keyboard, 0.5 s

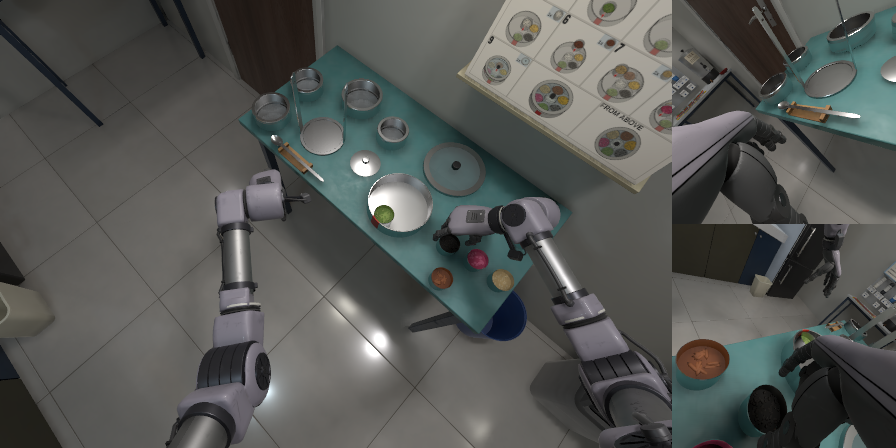R 310 809 272, 0 100 0, -97 0 26, 47, tips 15 4 125, 24 89 126, 5 44 74, -11 40 66, -27 38 60. L -155 782 381, -1 100 0, 27 0 -96, 96, tips 15 12 123, 26 -105 124, 5 -106 125, -16 -106 122, -40 -102 103. Base. Camera 1674, 0 93 36, 100 0 0

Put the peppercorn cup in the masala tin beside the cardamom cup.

R> d1 f27 w1 q1 x8 thumb 0 4 0 index 0 -3 0
